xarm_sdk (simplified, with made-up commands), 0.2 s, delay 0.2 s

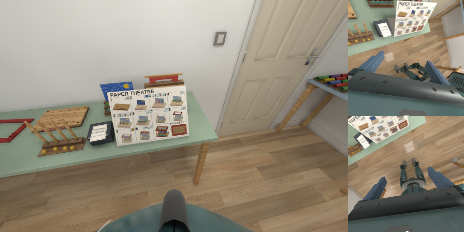R 416 -4 662, 0 0 -100, 0 -100 0, 110. L 359 470 498, 37 -48 -79, -36 -86 36, 110. Base. Head 0 41. Camera 113 0 629, 75 0 -66, 0 -100 0
right.set_servo_cartesian([416.2, -4.4, 661.9, -180.0, 0.0, 0.0])
right.set_gripper_position(850)
left.set_servo_cartesian([359.0, 470.0, 497.9, 155.9, -29.5, -10.4])
left.set_gripper_position(850)
base.move(0.0, 0.0, 0.0)
head.move(0.1, 41.3)

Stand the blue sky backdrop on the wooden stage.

right.set_servo_cartesian([416.5, -4.7, 661.8, -180.0, 0.0, -0.1])
left.set_servo_cartesian([416.8, 371.1, 419.2, 152.1, -33.4, -28.6])
